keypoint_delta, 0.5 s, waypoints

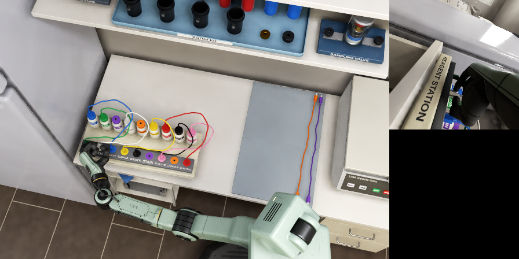R -422 1701 700, 30 25 92, -92 -18 35, 3, tips 16 40 126, 24 72 131, 8 54 76, -13 52 68. Base. Camera 2530, -2 91 41, 100 2 0

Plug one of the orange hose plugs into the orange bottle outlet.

R492474424517497494507496501t505495502i499505500m500499513r500497510 B500500500
